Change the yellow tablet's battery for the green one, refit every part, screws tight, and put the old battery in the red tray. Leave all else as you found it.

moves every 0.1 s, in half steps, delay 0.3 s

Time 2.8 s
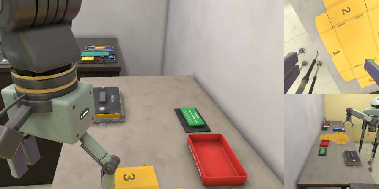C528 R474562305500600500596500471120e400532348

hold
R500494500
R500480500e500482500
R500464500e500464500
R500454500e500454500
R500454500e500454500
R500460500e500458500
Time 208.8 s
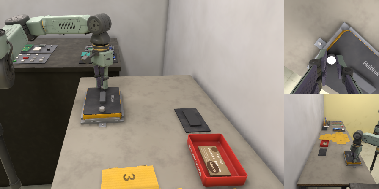C528 R461598458500600500573500432017e375548482

hold
hold
hold
hold
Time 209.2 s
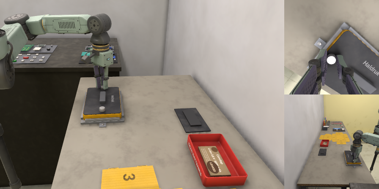C528 R461598458500600500573500432021e375547482

R500494500500488500500
R500488500500472500500
R500478500500446500500
R499472496500424500500
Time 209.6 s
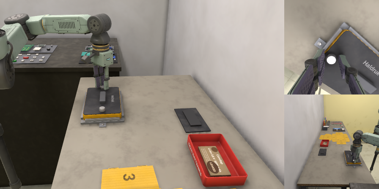C528 R461598458500600500573500432028e375548482

R501472484500406500500
R505480469500402500500
R506488463500398500500
R506492461500396500500
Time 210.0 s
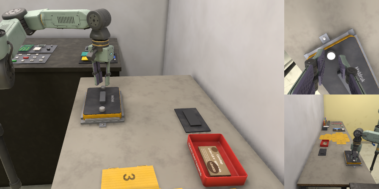C528 R461593457500600500596500472028e374542481

R505494459498396498500
R505494459498396498500e517478495
R506496461500398500500e523504506
R506498461500396500500e525500504
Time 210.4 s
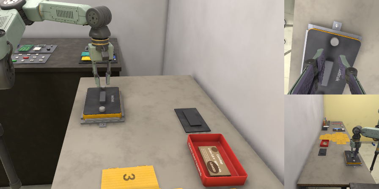C528 R462590449500600501589500546028e377532479

R505498459498394500500e527506506
R505498459498394500500e527500504
R507500458500394500500e529500503
R505500459500396500500e529504503
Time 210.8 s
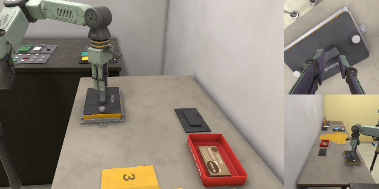C528 R463589440500600501532499595028e381529479

R505500459500396500500e529498501
R505502459500396500500e533500501
R505504459500396500500e535510504
R507504458500394498500e533504503
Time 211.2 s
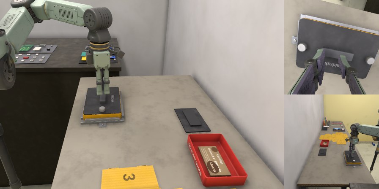C528 R465589431500600500457500590028e388529479

R508504460500394498500e536504500
R506506461498396500500e534490495
R504510465498404500500e524468486
R503512469500412500500e522472486
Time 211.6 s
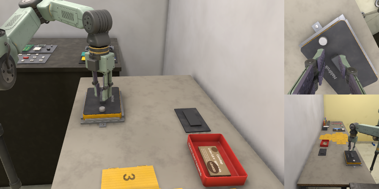C528 R466590422501600501406500534028e395529479

R503514479500432500500e520502499
R502512489498452500500e512510502
R501510496498472500500
R500506498500486500500
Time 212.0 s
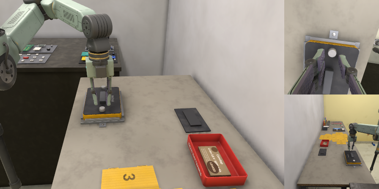C528 R467592415500600501405500468028e401525477

hold
hold
hold
hold
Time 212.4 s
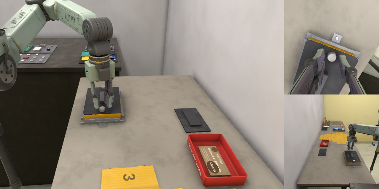C528 R467594414500600500413500450028e403525477

hold
R498506500
R498510500
R498514502
R500514502
R500510500
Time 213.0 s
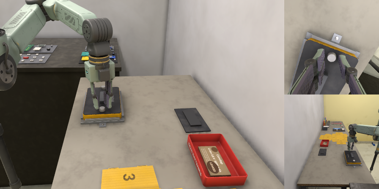C528 R467595414500600500413500450028e403525477

hold
hold
R500500500
hold
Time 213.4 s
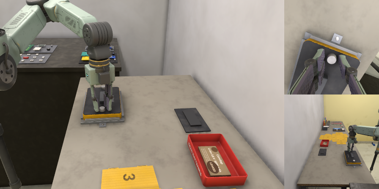C528 R467597414500600500413500450028e403526478

hold
R500500500500538500487
R500500500500578500500
R500500500500602500500e509548517
R500500500500612500500
R500500500500614500500
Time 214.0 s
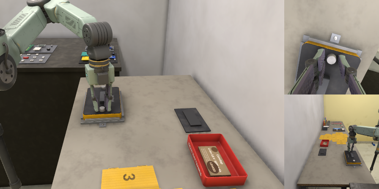C528 R467597414500600500405500468024e404527478

R500500500500616500500
R500500500500616500496e513548508
R500500500500616500500
R500500500500616500500
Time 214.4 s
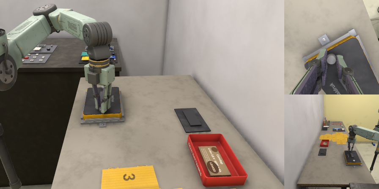C528 R467597414500600500412500548018e406537481

R500500500500616500500
R500500500500616500500e501516504
R500500500500618500500e500502500
R500500498500616500500
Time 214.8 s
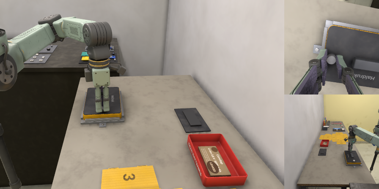C528 R467597414500600500479500598017e409547482

R500500498500616500500e498496500
R500500500500618500500
R500500500500618500500e496494501
R500500500500616500500e496492501
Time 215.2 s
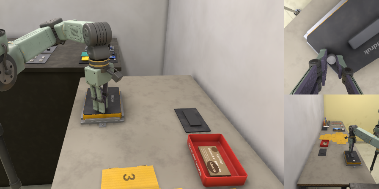C528 R467597414500600500561500579017e409550483

R500500500500618500500
R500500500502618500500e500498500
R498500500502618500500
R498500500500616500500e498500500
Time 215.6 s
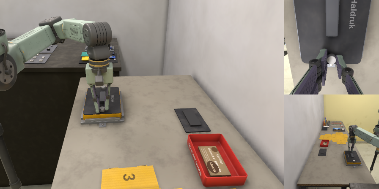C528 R467597414500600500600500504017e409549483

R500500500500616500500e498490498
R500500500500616500500
R500500500502618500500e500498500
R500500500502616500500e500494500
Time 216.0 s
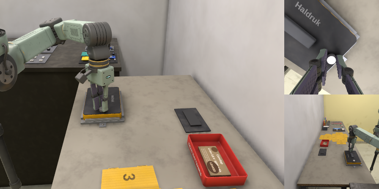C528 R467597414501600500568499426017e409550483

R500500500502614500500
R500500500500608500500
R500500500500594500500
R500500500500556500500
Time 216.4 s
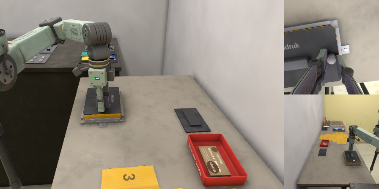C528 R467597414501600500487500401017e409549483

hold
hold
hold
R500500500500462500510
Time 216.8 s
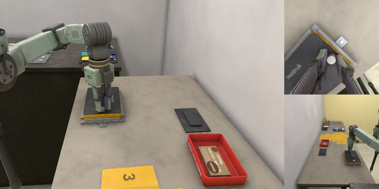C528 R467597414500600500437500422017e411555483

R500500500500422500508
R500500500500398500500
R500500500500388500500
R500500500500384500500
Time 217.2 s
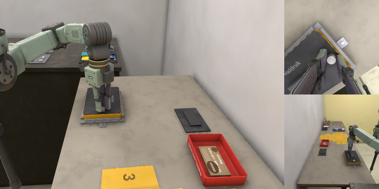C528 R467597414500600500453500412020e411554483

R500500500500384500500e485452496
R500500500500382500500
R500500502500384500500
R500500500498382498500
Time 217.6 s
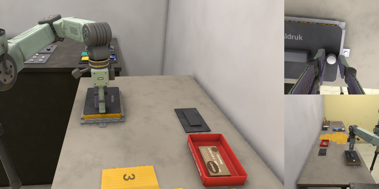C528 R467597414500600500533500406026e409547482

R500500500498384498500
R500500500500382500500
R500500500500384500500e495472493
R500500500500384500500e496490499
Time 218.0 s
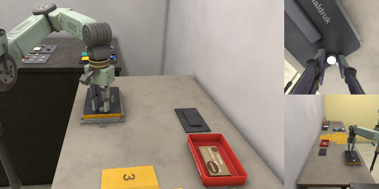C528 R467598414501600500594500465026e406537481

R500500500498382498500e495492497
R500500500500384500500e498498500
R500500500500386500500e500498500
R500500500500386500500e502502500
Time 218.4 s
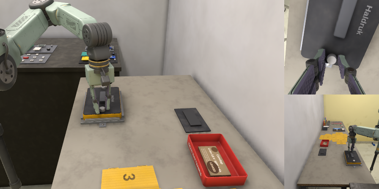C528 R467598414500600500587500549026e404530479

R500498500500384500500e498498500
R500500500500382500500e500504502
R500500500500382500500e498498500
R500500500500382500500e498502502
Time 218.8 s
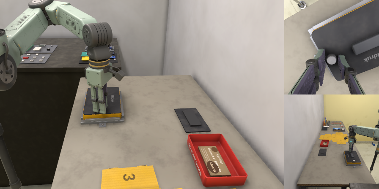C528 R467598414500600500521500598026e404530479

R500500500500382500500e498498500
R500500500500384500500e500502502
R500500500500384500500e498498500
R500500500500384500500e498502502
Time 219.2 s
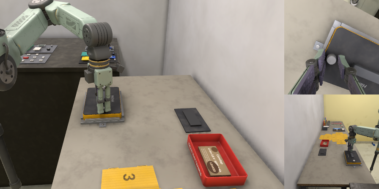C528 R467597414500600500438500578026e404530479

R500500500500386500500
R500500500500392500500e492468489
R500500500500412500489
R500500500500482500500
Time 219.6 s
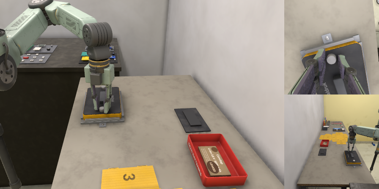C528 R467597414500600500400500505026e404530479

R500500500500554500500
R500500500500596500500
R500500500500610500500e511554518
R500500500500616500500
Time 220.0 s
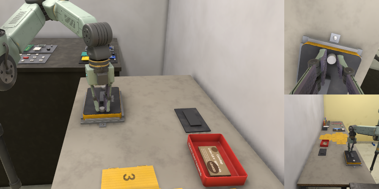C528 R467597414500600500405500470018e403525477

R500500500500616500500
R500500500500618500500
R500500498500618500500
R500500498500616500500
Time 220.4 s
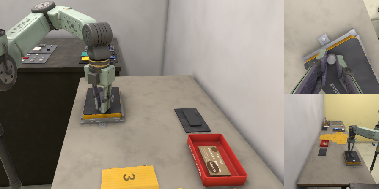C528 R467597414500600500412500548018e405535480

R500500500500618500500e513548506
R500500500500618500500
R500500500500618500500e506522501
R500500500500618502500e502500500
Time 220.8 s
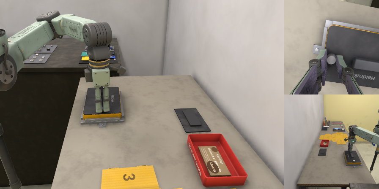C528 R467598414500600500480500598018e408544482

R498500500500616502500
R498500500500618500500e498494498
R498500500500618500500
R498500500500614500500e500498498
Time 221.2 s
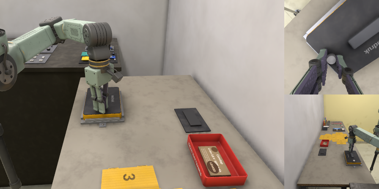C528 R467598414500600500562500579018e409549482

R500500500500616502500e498490500
R498500500502618500500
R500500500502616500500e504504499
R500500500500618500500e498498500
